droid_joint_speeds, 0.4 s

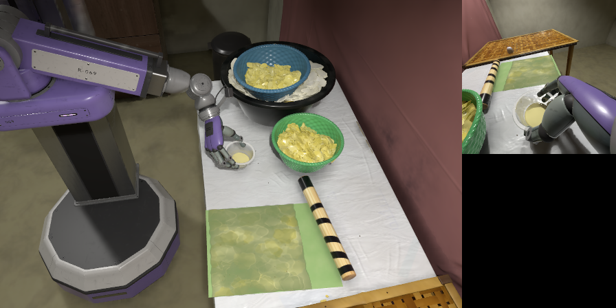R joints -87 67 23 -54 -58 158, 218 557 77, 21 66 -72, 89 -44 -13, 64, tips 14 8 123, 21 89 122, 4 84 123, -12 80 120, -27 82 106. Torso joints 664. Camera 923 441 920, -64 9 -76, 15 99 -2

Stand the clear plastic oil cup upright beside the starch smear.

[-0.03, -0.19, 0.034, -0.15, 0.02, 0.33, 0.47, 0.000, 0.000, 0.000, 0.000, 0.000, 0.000, -0.001, 0.001, 0.002, 0.000, 0.000, 0.000, 0.000, 0.000, 0.000, 0.000]
